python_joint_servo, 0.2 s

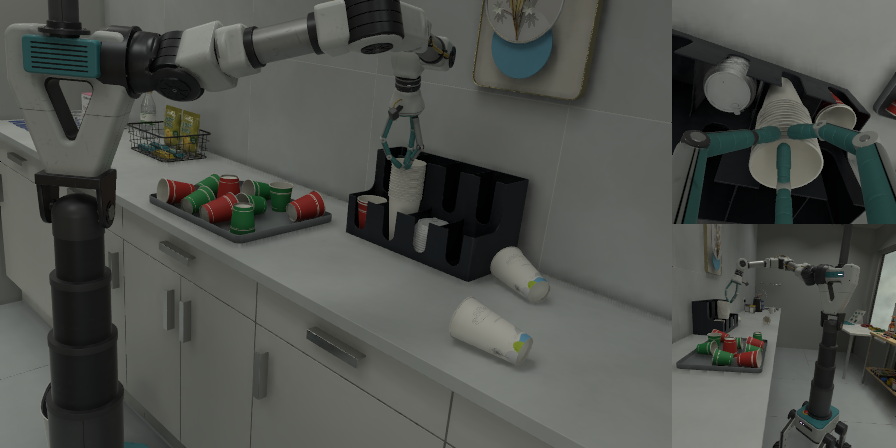R joints 43 116 -59 91 -70 61 123, 355 -690 1134, 28 -8 -96, 80 58 18, 10, tips 0 -11 198, 10 5 198, -10 6 199. Torso joints 473. Base. Camera -1255 -539 1486, 95 0 -31, 3 -100 8
arm.servo_j([0.758, 2.026, -1.026, 1.583, -1.215, 1.060, 2.146])
arm.gripper.move(0.010)
arm.move_thumb(0.000, -0.011, 0.198)
arm.move_index(0.010, 0.005, 0.198)
arm.move_middle(-0.010, 0.006, 0.199)
torso.move(0.473)
base.move(0.000, 0.000, 0.000)

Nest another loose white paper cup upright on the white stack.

arm.servo_j([0.758, 2.026, -1.026, 1.582, -1.215, 1.061, 2.146])
arm.gripper.move(0.016)
arm.move_thumb(0.000, -0.015, 0.199)
arm.move_index(0.012, 0.007, 0.199)
arm.move_middle(-0.013, 0.007, 0.199)
